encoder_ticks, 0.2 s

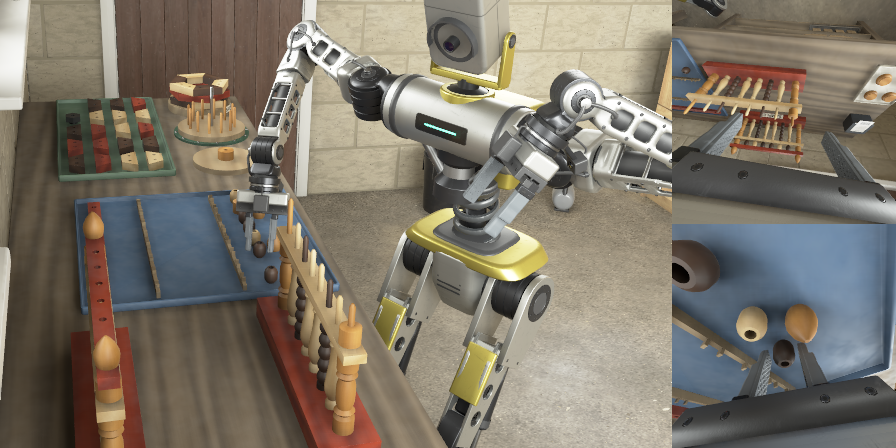R joints 67 113 -116 131 72 -28 -22, 214 -373 31, 29 24 -93, -64 76 0, 38. L joints -16 100 52 122 116 -81 4, 367 274 395, 41 -34 -85, 64 77 0, 110. Torso joints 395. Base. Camera 1392 913 918, -67 -61 -43, -69 72 6
2810,3331,727,3538,2864,1726,1802,38,1861,3188,2637,3433,3373,1125,2088,110,395,0,0,2048

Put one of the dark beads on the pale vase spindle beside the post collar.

2810,3320,714,3530,2847,1738,1816,38,1861,3188,2637,3433,3373,1125,2088,110,395,0,0,2048
